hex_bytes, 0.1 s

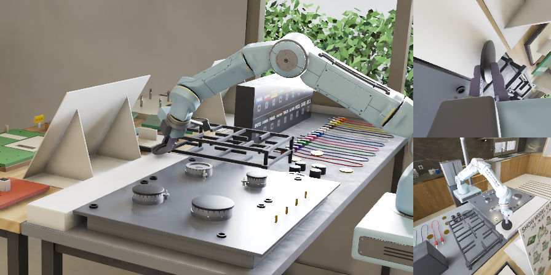R -86 498 1955, -27 87 42, -49 -49 72, 15. Base. Camera 585, 1 23 97, 100 -5 0

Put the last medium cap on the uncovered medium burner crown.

7FC81E7F272B80A7FCE4D800800800
